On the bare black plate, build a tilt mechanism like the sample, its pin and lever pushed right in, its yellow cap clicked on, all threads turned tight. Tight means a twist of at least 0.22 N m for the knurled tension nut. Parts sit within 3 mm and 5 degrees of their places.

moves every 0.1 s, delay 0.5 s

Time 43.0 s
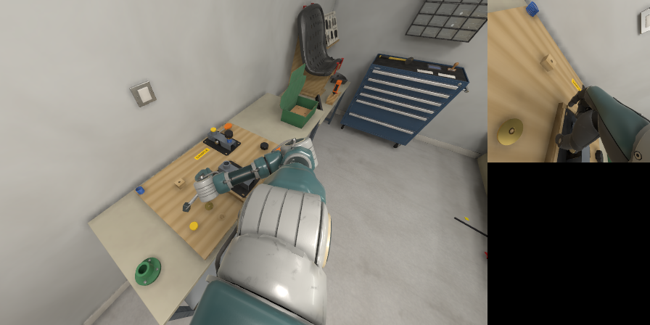C549 R456659355521594528436492576041t515508624i515585625m506543574r490540566l479539560e541597334 E432549

R446501503491511518500
R447502503492511518500
R447502503492511518500
R446503503493511519500
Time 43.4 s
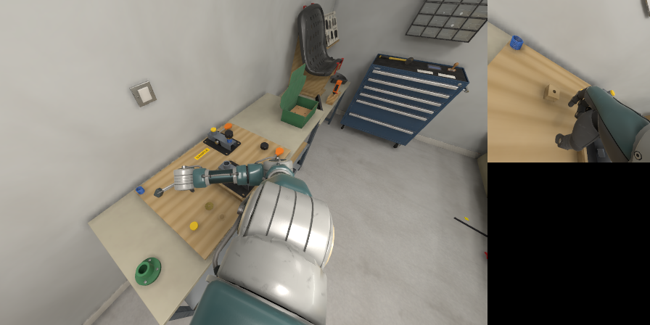C549 R431660357502600508451494587041t515508624i515585625m506543574r490540566l479539560e525610328 E432549

R447503503493510519500
R453503502495509517500
R460502502496509515500e467500487
R472501501498507511500
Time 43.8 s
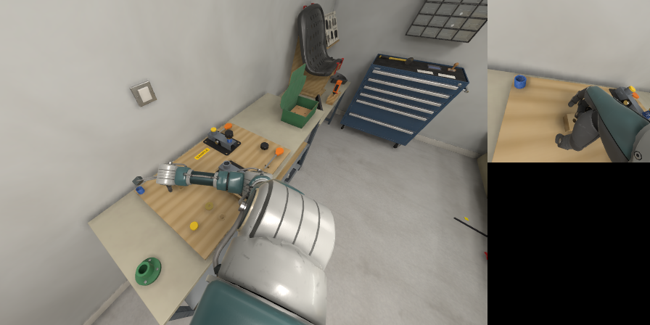C549 R404661358474596495469497595041t515508624i515585625m506543574r490540566l479539560e507617321 E432549

R484500500499504506500
R494499500500502503500
hold
hold
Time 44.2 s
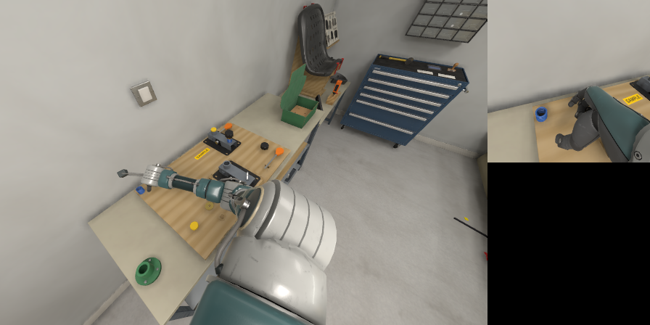C549 R382662359450586491483500599041t515508624i515585625m506543574r490540566l479539560e491619313 E432549

hold
hold
R499504497t500505500i500494500
R497508496
